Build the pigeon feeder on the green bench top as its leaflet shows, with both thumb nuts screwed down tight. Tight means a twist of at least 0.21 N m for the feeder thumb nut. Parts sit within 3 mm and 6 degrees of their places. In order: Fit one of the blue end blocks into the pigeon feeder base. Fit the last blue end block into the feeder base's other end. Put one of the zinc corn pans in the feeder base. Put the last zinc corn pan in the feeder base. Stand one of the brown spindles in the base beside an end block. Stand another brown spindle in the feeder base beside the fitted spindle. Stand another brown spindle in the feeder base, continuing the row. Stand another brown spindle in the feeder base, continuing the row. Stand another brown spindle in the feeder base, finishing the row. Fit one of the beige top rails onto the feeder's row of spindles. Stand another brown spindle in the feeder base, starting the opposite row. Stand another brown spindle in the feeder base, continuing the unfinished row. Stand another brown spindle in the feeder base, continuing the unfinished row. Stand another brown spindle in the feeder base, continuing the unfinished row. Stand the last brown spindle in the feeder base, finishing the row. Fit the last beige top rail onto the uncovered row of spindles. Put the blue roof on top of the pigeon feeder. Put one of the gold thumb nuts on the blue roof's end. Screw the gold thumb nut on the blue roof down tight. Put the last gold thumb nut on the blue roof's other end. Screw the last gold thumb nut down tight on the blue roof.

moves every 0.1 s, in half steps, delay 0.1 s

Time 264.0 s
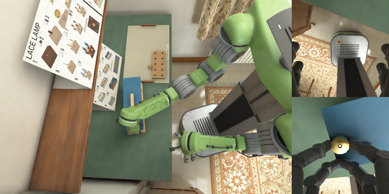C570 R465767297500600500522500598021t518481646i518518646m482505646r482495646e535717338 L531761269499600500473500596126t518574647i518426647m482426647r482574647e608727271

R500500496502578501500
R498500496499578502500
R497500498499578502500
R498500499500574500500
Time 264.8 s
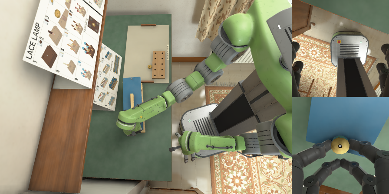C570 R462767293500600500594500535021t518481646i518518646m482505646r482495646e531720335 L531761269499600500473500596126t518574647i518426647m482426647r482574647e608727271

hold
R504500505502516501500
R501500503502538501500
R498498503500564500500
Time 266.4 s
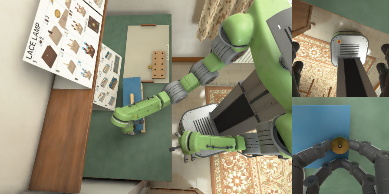C570 R456767298499600500500500400021t518481646i518518646m482505646r482495646e526725335 L531761269499600500473500596126t518574647i518426647m482426647r482574647e608727271

R515496518501594498500
R517496518501594498500
R520496517500594500500
R521496515500592500500
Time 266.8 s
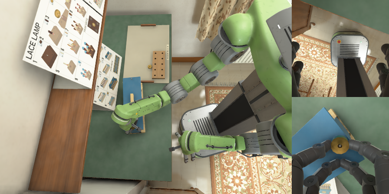C570 R457767300500600500438500421021t518481646i518518646m482505646r482495646e527728336 L531761270499600500473500596126t518574647i518426647m482426647r482574647e608727271

R522496514500592500500e483492497
R524494510500594500500
R524494507500590500500
R522494506500574500500 L506504501
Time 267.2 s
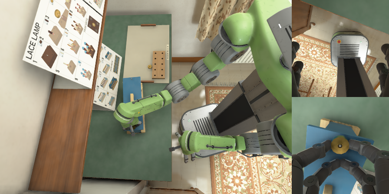C570 R460767302499600500403499476021t518481646i518518646m482505646r482495646e529731338 L531761269499600500473500596126t518574647i518426647m482426647r482574647e608727271

R517494506501554498500t500512495i499484494m500482491r500518491
R516494505501528498500t500504498i500494498m500494497r500506497
R513494506500510500500t500499500i500501500m500501500r500499500
Rt500499500i500501500m500501500r500499500
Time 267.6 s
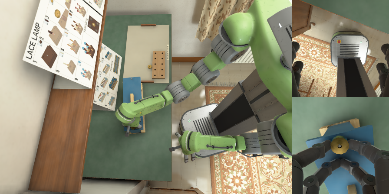C570 R461767302499600500401499516022t518481646i518519646m482505647r482494647e529732338 L531761269499600500473500596126t518574647i518426647m482426647r482574647e608727271

Rt500499500i500502500m500502500r500498500
Rt500498500i500502500m500502500r500498500
Rt500495500i500505500m500507500r500493500
Rt500491500i500509500m500517500r500483500
Rt500494500i500506500m500518500r500483500
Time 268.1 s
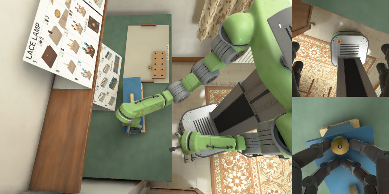C570 R461767302499600500401499517029t518477647i518522646m482509647r482491647e530732338 L531761269499600500473500596126t518574647i518426647m482426647r482574647e608727271

Rt500498500i500503500m500513500r500486500
R509494508501496498500t500502500i500498500r500490500
R507492507501478498500t500503500i500498500
R505490508500456500500r500497500
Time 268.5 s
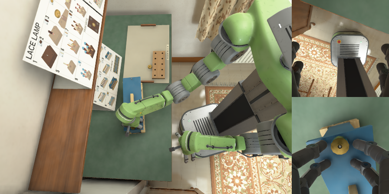C570 R461767302499600500401499516040t518472647i518528646m482525647r482474646e529732338 L531761269499600500473500596126t518574647i518426647m482426647r482574647e608727271

R500490507500426500500r500502500
R495492504502402501500
R494494499502390501500r500503500
R495496497500388500500
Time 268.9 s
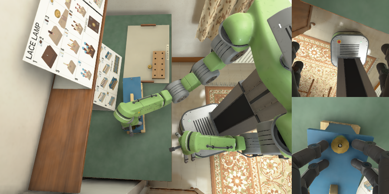C570 R459766302500600500405500469036t518474647i518526646m482526647r482472646e528730337 L531761269499600500473500596126t518574647i518426647m482426647r482574647e608727271

R496496495500388500500
R500496493502388501500
R502496489502388501500
R506498490502388501500
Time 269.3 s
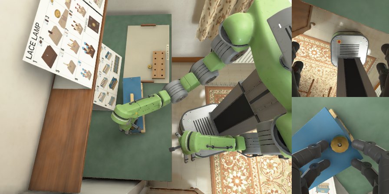C570 R457766299500600500455499411036t518474647i518526646m482526647r482474646e526726336 L531761269499600500473500596126t518574647i518426647m482426647r482574647e608727271

R509498489500388500500
R512500488500388500500
R514498490500388500500
R517498492502388501500
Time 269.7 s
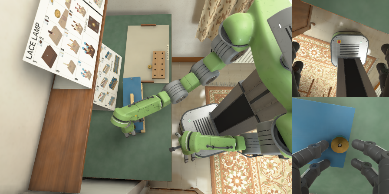C570 R457766296500600500542500409036t518474647i518526646m482526647r482474646e526722334 L531761269499600500473500596126t518574647i518426647m482426647r482574647e608727271

R520500494502388501500
R522500495502388501500
R524500499500388500500
R525498501500388500500
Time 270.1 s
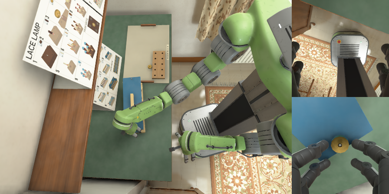C570 R459766293499600500594501466036t518474647i518526646m482526647r482474646e529721334 L531761269499600500473500596126t518574647i518426647m482426647r482574647e608727271

R525500506500388500500
R523502509502388501500
R521502511500388500500
R520500513500388500500
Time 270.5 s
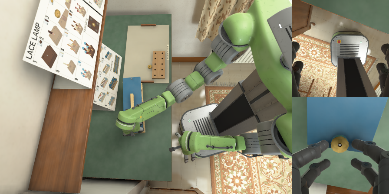C570 R462766293499600500594501534036t518474647i518526646m482526647r482474646e532720335 L531761269499600500473500596126t518574647i518426647m482426647r482574647e608727271

R517500518500388500500
R516504519502392501500
R511506516502412501500
R509506512500436500500
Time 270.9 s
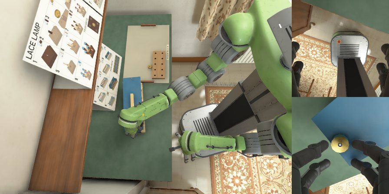C570 R465766296500600500542501591036t518474647i518526646m482526647r482474646e535718337 L531761269499600500473500596126t518574647i518426647m482426647r482574647e608727271

R506504509500466500500
R506502506500488500500
R507502504
hold
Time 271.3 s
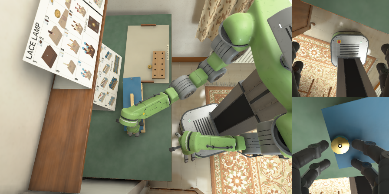C570 R465767297500600500514500599036t518474647i518526646m482526647r482474646e535717338 L531761269499600500473500596126t518574647i518426647m482426647r482574647e608727271

hold
R507500504500498500500
R507502504500494500500t500503500i500498500m500497500r500502500
Rt500505500i500495500m500495500r500505500
Rt500505500m500495500
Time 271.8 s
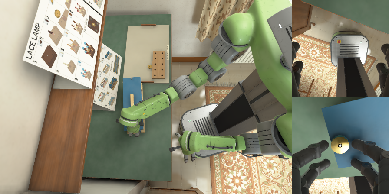C570 R465767297500600500512500599035t518475647i518526646m482526647r482474646e535717338 L531761269499600500473500596126t518574647i518426647m482426647r482574647e608727271

Rt500505500i500495500m500495500r500505500
Rt500505500i500495500m500495500r500505500
Rt501500500m500495500r500505500
Rt500499500i500501500m500495500r500505500
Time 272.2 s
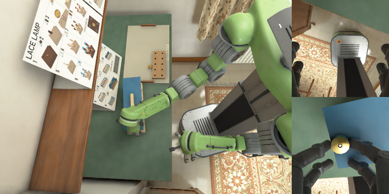C570 R465767297500600500511500599024t518480647i518521647m482520647r482480646e535717338 L531761269499600500473500596126t518574647i518426647m482426647r482574647e608727271

Rm500495500r500505500
Ri500501500m500495500r500505500
Rm500495500r500505500
Rm500495500r500505500
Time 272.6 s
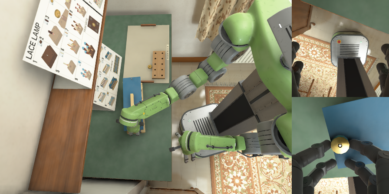C570 R465767297500600500511500599026t518479647i518521647m482514647r482486646e535717338 L531761269499600500473500596126t518574647i518426647m482426647r482574647e608727271

Rm500495500r500505500
Rm500495500r500505500
Rm500494500r500505500
Rt500503499i500496499m500496499r500503499
